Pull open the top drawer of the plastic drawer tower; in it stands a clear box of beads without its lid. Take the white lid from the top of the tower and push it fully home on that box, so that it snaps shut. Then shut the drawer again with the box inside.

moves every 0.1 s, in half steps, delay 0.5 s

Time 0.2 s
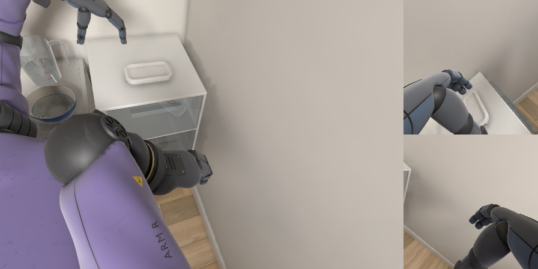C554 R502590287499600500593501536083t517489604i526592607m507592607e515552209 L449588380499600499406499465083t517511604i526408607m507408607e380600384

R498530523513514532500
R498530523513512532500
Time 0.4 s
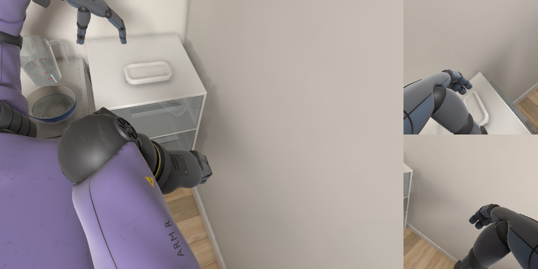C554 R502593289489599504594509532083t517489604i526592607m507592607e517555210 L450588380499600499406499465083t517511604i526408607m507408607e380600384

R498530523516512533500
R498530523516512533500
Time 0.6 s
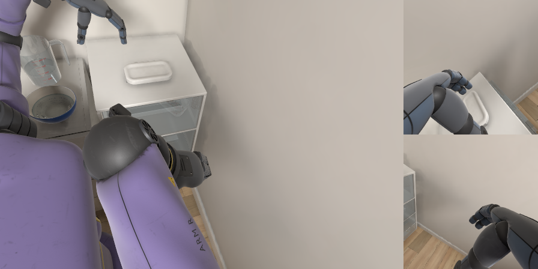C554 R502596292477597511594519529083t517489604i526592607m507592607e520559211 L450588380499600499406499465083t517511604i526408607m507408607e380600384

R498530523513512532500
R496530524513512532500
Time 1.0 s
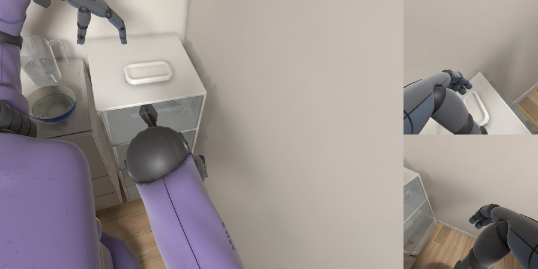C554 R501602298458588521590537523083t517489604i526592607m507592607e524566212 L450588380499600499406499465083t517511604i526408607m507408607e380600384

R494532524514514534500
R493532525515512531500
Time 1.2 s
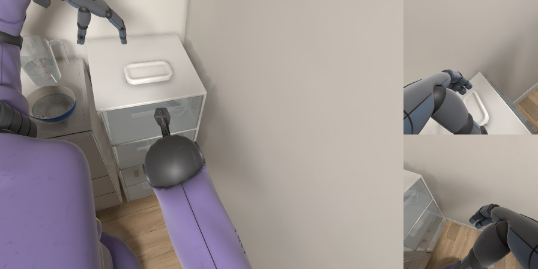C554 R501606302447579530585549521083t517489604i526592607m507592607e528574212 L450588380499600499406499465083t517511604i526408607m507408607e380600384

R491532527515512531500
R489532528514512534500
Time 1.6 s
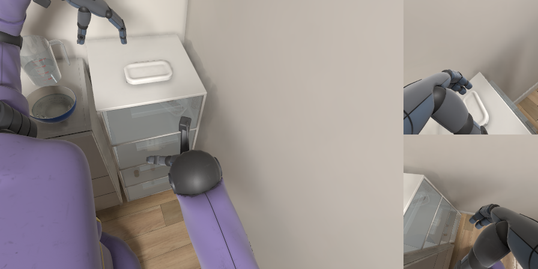C554 R500612307434563541574564519083t517489604i526592607m507592607e531582212 L450588380499600499406499465083t517511604i526408607m507408607e380600384

R483532530513514532500
R482532530514514534500
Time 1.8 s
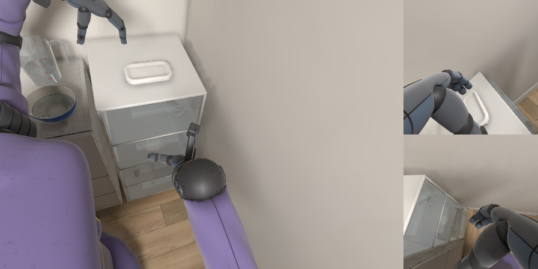C554 R499616311429550549565573520083t517489604i526592607m507592607e533591212 L450588380499600499406499465083t517511604i526408607m507408607e380600384

R480532533516512533500
R479532535515512531500
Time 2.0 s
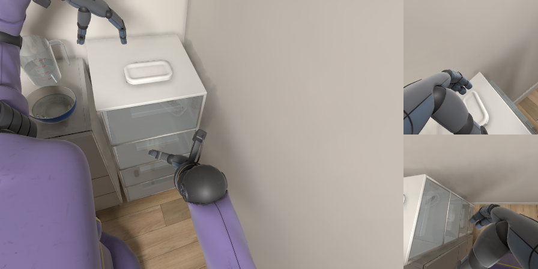C554 R498619314426541553558579521083t517489604i526592607m507592607e533594212 L450588380499600499406499465083t517511604i526408607m507408607e380600384

R477532536513514532500e486558516
R475534536514512534500e483558519
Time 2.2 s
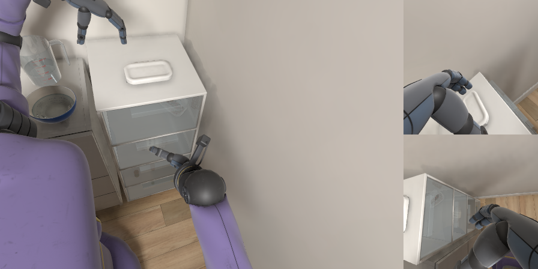C554 R497622318424529558550584522083t517489604i526592607m507592607e533600213 L450588380499600499406499465083t517511604i526408607m507408607e380600384

R474534539514512534500e477564521
R472532539514514534500
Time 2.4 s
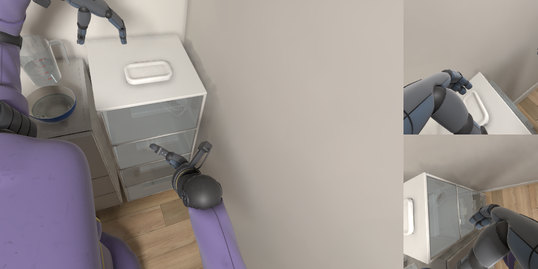C554 R494626323425513564537589526083t517489604i526592607m507592607e532611215 L450588380499600499406499465083t517511604i526408607m507408607e380600384

R470532540513514532500
R468532540513512532500
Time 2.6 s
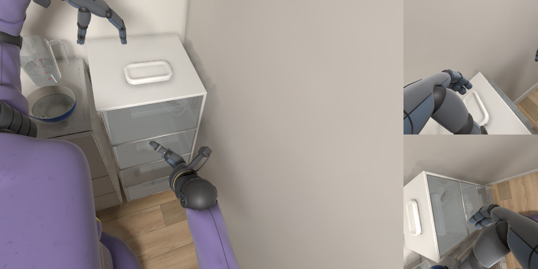C554 R493629326426504567530591528083t517489604i526592607m507592607e532614216 L450588380499600499406499465083t517511604i526408607m507408607e380600384

R468532540514512534500
R468532540514514534500e450562529
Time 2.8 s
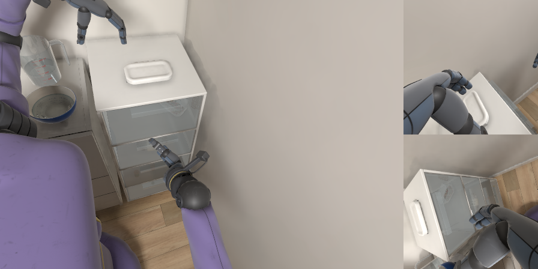C554 R490632330429491570520593532083t517489604i526592607m507592607e530620218 L450588380499600499406499465083t517511604i526408607m507408607e380600384

R468532540513514532500e449550531
R466532543513512532500e439552534
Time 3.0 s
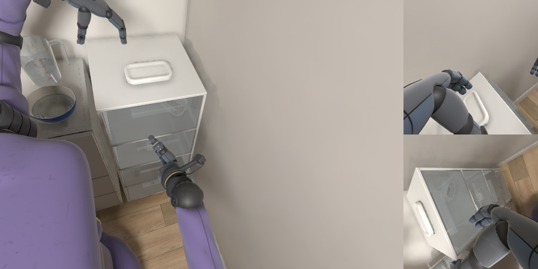C554 R487636336437477574508593536083t517489604i526592607m507592607e525630222 L450588380499600499406499465083t517511604i526408607m507408607e380600384

R470528540513512530500e426562532
R472524535512512528500e418564527
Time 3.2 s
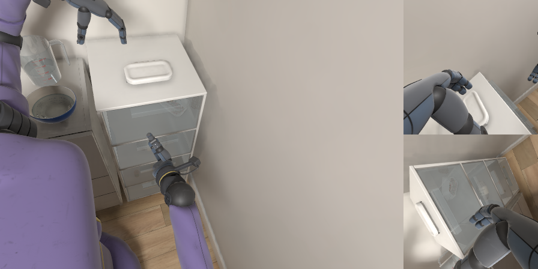C554 R484639340441468574501592540083t517489604i526592607m507592607e523634223 L450588380499600499406499465083t517511604i526408607m507408607e380600384

R481516522509508518500e437544518
Re469518509
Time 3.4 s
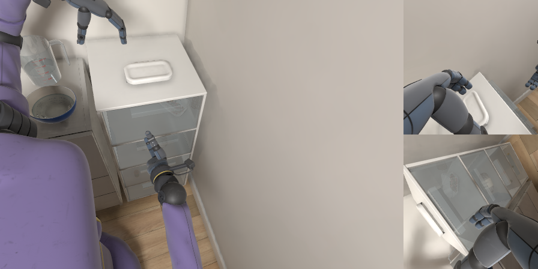C554 R481643346452455575489588546083t517489604i526592607m507592607e515643228 L450588380499600499406499465083t517511604i526408607m507408607e380600384

R498498499
hold
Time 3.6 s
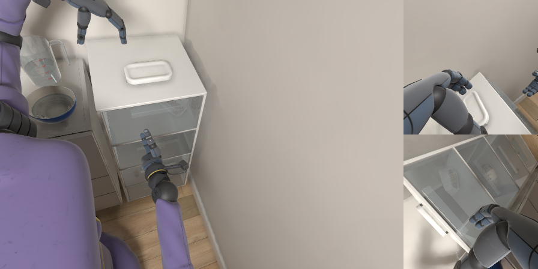C554 R478647351461446575482584551083t517489604i526592607m507592607e507650232 L449588380499600499406499465083t517511604i526408607m507408607e380600384

hold
hold
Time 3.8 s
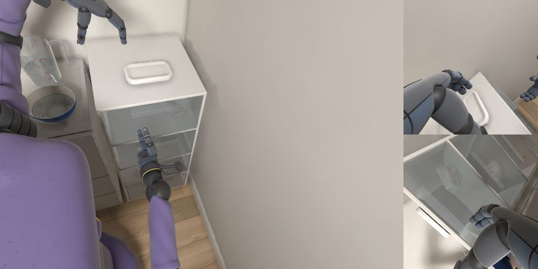C554 R476649354468441574477581555083t517489604i526592607m507592607e500655234 L449588380499600499406499465083t517511604i526408607m507408607e381600384

hold
R498494494
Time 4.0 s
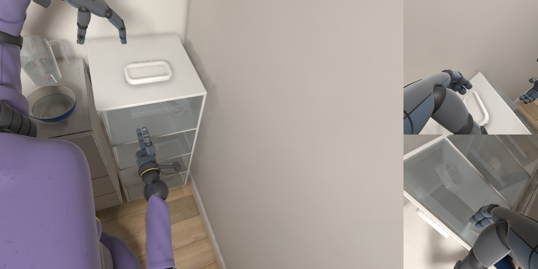C554 R476649354468440574477580555083t517489604i526592607m507592607e499656234 L450588380499600499406499465083t517511604i526408607m507408607e381600384

R498492494
hold
R497496497
hold
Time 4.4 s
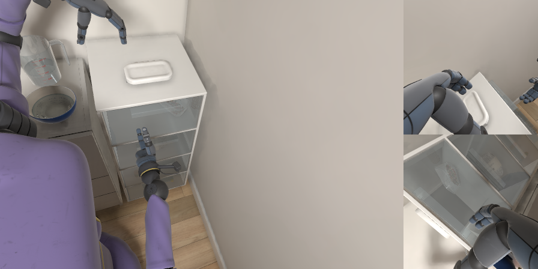C554 R476649354468440574477580555083t517489604i526592607m507592607e499655234 L450588380499600499406499465083t517511604i526408607m507408607e380600384

R498496499
R493496512501500502500
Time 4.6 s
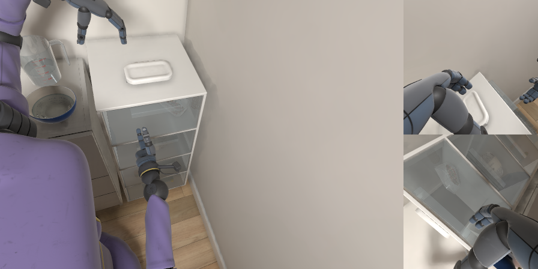C554 R476649354468440574477580555083t517489604i526592607m507592607e499655234 L450588380499600499406499465083t517511604i526408607m507408607e380600384

R487496533e471496535
R481496543e463488546
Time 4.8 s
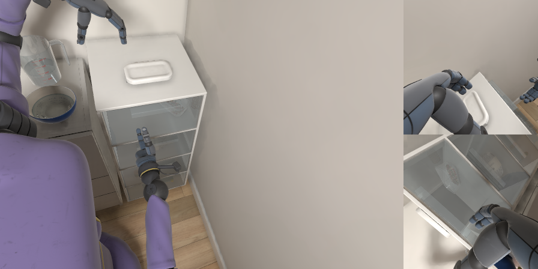C554 R476648354468441574477580555083t517489604i526592607m507592607e500655234 L450588380499600499406499465083t517511604i526408607m507408607e380600384

R483496544502500501500e459484547
R485494534e465488537
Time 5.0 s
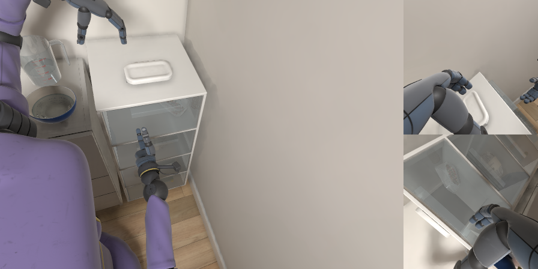C554 R476648354468441574477580555083t517489604i526592607m507592607e500655234 L450588380499600499406499465083t517511604i526408607m507408607e380600384

R489490520502500501500e482488526
R493486512504500501500e502478520 L499496496
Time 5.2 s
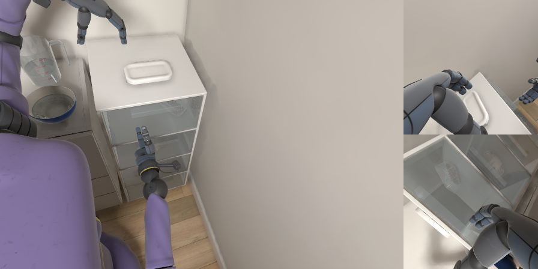C554 R474648357468440574476580555083t517489604i526592607m507592607e497655237 L450588380499600499406499465083t517511604i526408607m507408607e380600384

R498482509504502501500e509476516
R501480502505502503500e504488507
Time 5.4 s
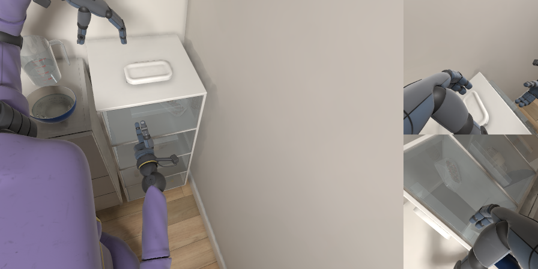C554 R473648361469440573476580555083t517489604i526592607m507592607e495654240 L450588380499600499406499465083t517511604i526408607m507408607e381600384

R502482491507500504500e499504496
R505490480509500504500
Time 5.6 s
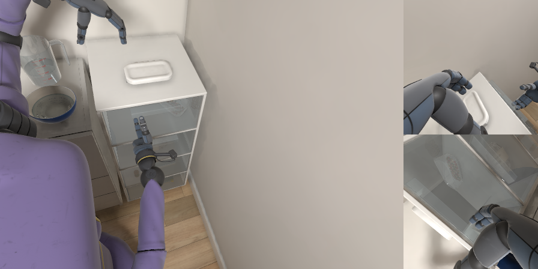C554 R472648365469439573475579556083t517489604i526592607m507592607e491653244 L449588380499600499406499465083t517511604i526408607m507408607e380600384

R507496473509500504500 L514504490500498500500
R509498466509500504500 L539516476499496502500
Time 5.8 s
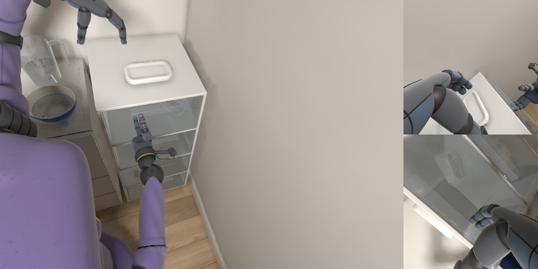C554 R471646366469437572475578557083t517489604i526592607m507592607e491651246 L450588380499600499406499465083t517511604i526408607m507408607e381600384

R513500457512500507500i500497501m500497501 L559526467497496503500
R518500445517498508500i500496501m500496501e492540459 L564530463497494503500
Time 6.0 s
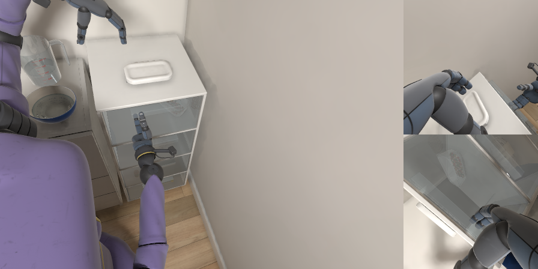C554 R472644366471435570474576560083t517489604i526593606m507593606e492650246 L449588380499600499406499465083t517511604i526408607m507408607e381600384

R521502436521498509500e493542452 L566532462497494503500
R523502433521500509500i500496501m500496501e493538452 L566534462497494503500e545484512
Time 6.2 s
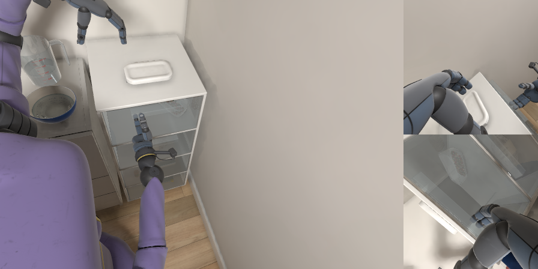C554 R472645364471432568473574562083t517489604i526594606m507594606e491652244 L450589380499600499407499465083t517511604i526408607m507408607e381600385

R523500429517500508500i500495501m500495501e503532445 L564536463496494501500e543482511
R525496420512500505500e519526434 L566540462498494501500e544478508
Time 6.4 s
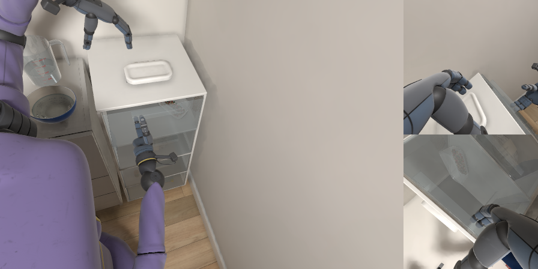C554 R474645360473429565472571565083t517489604i526594606m507594606e491656240 L457592377498600498407497463083t517511604i526408607m507408607e385598386

R529494413i500495501m500495501e528524423 L565546465499494502500
R530492408502498501500e520524417 L559546467497496503500
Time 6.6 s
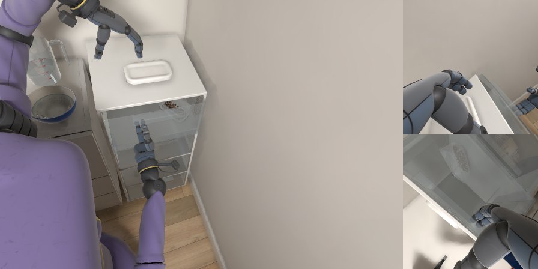C554 R476645355474425561470567568083t517489604i526594606m507594606e490659238 L462595374497600497408496461083t517511604i526408607m507408607e387598387

R531492406i500495501m500495501e515520415 L555550468497496503500e545482504
R531492406 L553550468496494501500
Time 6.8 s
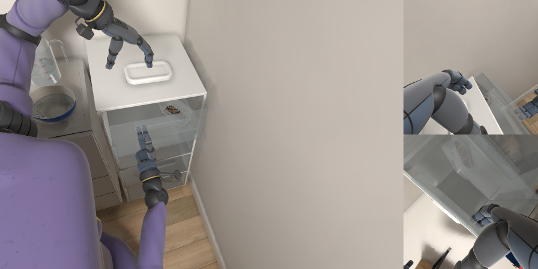C554 R479646346477420555468560574083t517489604i526594606m507594606e490665229 L471599369496600495409494459083t517511604i526408607m507408607e394595389

R531492406 L553552468498494501500
R531492406e501508416 L554556470498496501500e552484500
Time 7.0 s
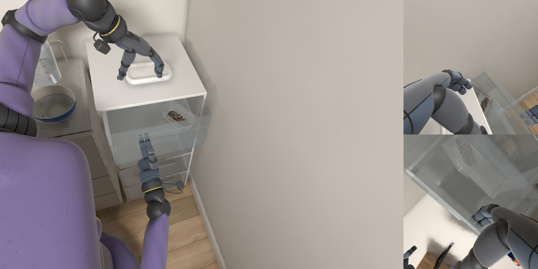C554 R482646339478418554468558575083t517489604i526593606m507593606e492666225 L476604366495600495410493457083t517511604i526408607m507408607e397594389

R529492411e485510425 L552556471498496501500
R525492420i500495502m500495502e488506435 L550554471496496501500
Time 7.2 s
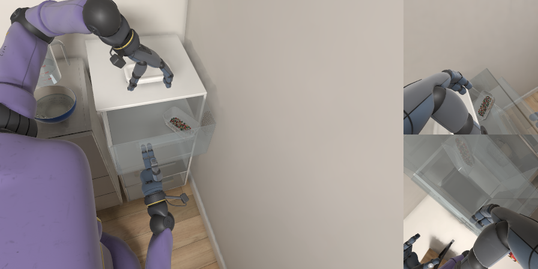C554 R485646329478418554468558575083t517489604i526593606m507593606e494669215 L483609363493600493411491456083t517511604i526408607m507408607e402592390

R521492436 L548554472497496503500e560482491
R515492452 L545550475499496502500e557474488
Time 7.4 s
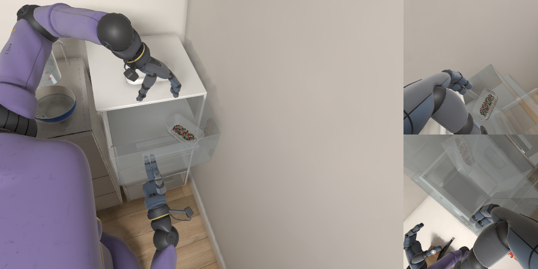C554 R490646317478419554468558575083t517489604i526592606m507592606e497670201 L490616359492599492412489454083t517511604i526408607m507408607e409590390

R508492469 L530530481e537480492
Ri500494501m500494501 L512512490e521492494
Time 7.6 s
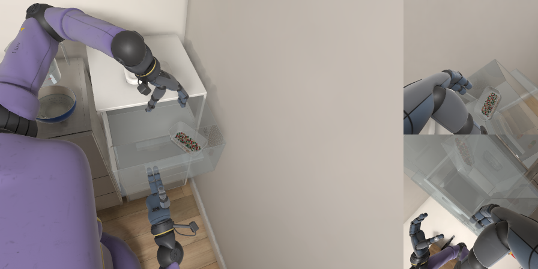C554 R493646308478419554468558575083t517489604i526592606m507592606e495671192 L496623356492599491413489452083t517511604i526408607m507408607e415588390

hold
L498496499
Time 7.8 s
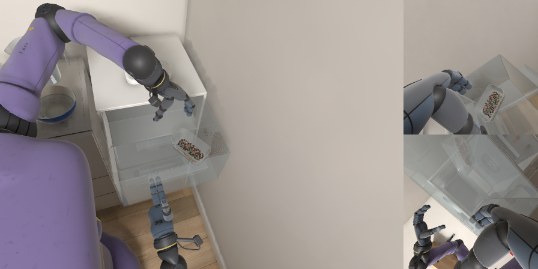C554 R495646302478419554468558575083t517489604i526592606m507592606e495671188 L500628354491599489413487452083t517511604i526408607m507408607e418588389

hold
hold
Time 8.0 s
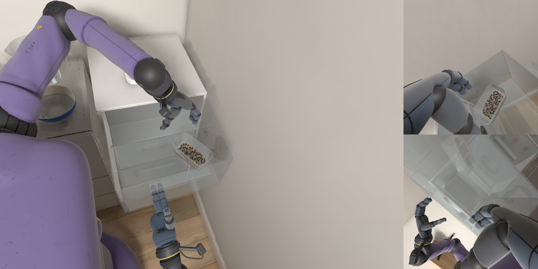C554 R497646297478419554468558575083t517489604i526593607m507593607e495671183 L504633351490599489414486450083t517511604i526408607m507408607e424585388

L497496497
Ri500496501m500496501 L495494495
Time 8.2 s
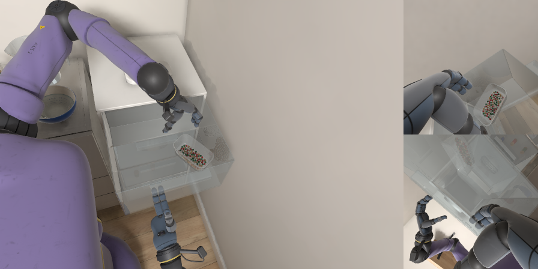C554 R497646297478419554468558575083t517489604i526592607m507592607e495671182 L505634351490599489414486450083t517511604i526408607m507408607e426584387

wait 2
L499496496
hold
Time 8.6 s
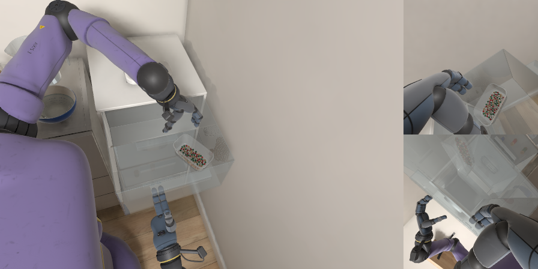C554 R497646297478419554468558575083t517489604i526591607m507591607e495671182 L505634351491599489414486450083t517511604i526408607m507408607e426584387

L499500496
L498530499
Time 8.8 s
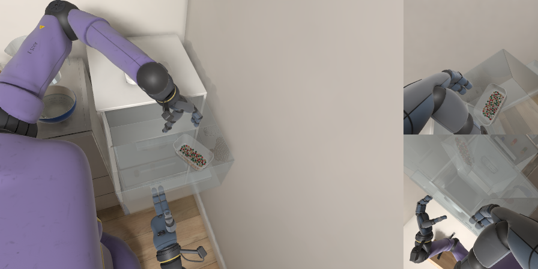C554 R497647297478419554468558575083t517489604i526591607m507591607e495671182 L505634351491599489414486450083t517511604i526408607m507408607e425584388

Ri500497501 L498566501e509512502
Rm500496501 L499592504e515510500
Rm500497501 L499602502e524506497
L499608502e534506495
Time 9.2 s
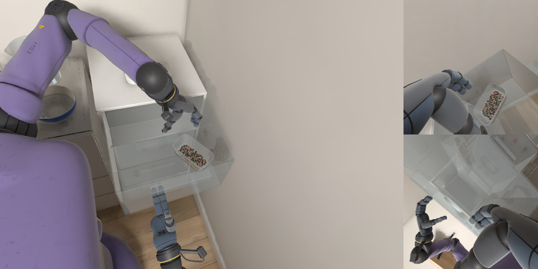C554 R497646297478419553468558575083t517489604i526591607m507591607e495671182 L505633351491599489414486450083t517511604i526408607m507408607e425583387

L499608502e543508492
L497600503e549506488
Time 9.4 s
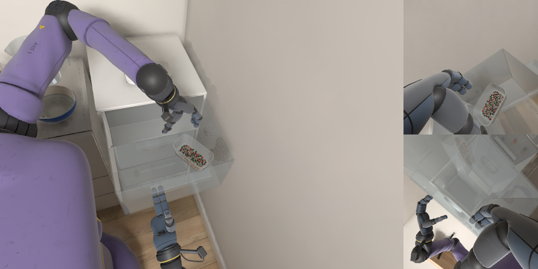C554 R497646297478419554468558575083t517489604i526592607m507592607e495671182 L505638351490599489414486450083t517511604i526408607m507408607e426585388

L494590502498500501500e550510486
L495574497e546512487
